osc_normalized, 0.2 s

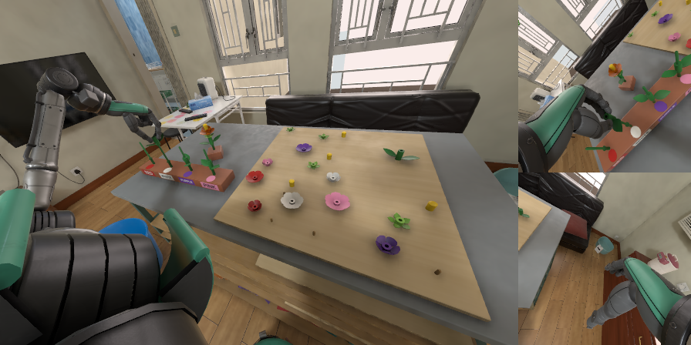R 482 -323 1134, 0 0 -100, 100 0 0, 96, tips 15 -12 123, 21 106 124, 4 106 125, -13 107 122, -28 104 102. L 264 698 1009, 5 6 -100, -99 -10 -6, 7, tips 15 -35 124, 24 -58 125, 7 -55 125, -10 -41 61, -22 -40 55. Base. Head 45 30. Camera 165 64 1216, 49 61 -62, 69 -71 -16

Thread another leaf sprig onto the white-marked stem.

[0.000, 0.000, 0.000, 0.000, 0.000, 0.000, -1.00, 0.000, 0.000, 0.000, 0.000, 0.000, 0.000, 0.000, 0.000, 0.000, 0.000, 0.000, 0.000, 0.000, 0.000, 0.000, 0.003, 0.000, -0.033, 0.000, 0.000, 0.000, 1.00, 0.000, 0.000, 0.000, 0.000, 0.000, 0.000, 0.000, 0.000, 0.000, 0.000, 0.000, 0.000, 0.000, 0.000, 0.000, 0.000, 0.000, 0.000, 0.000, 0.000]
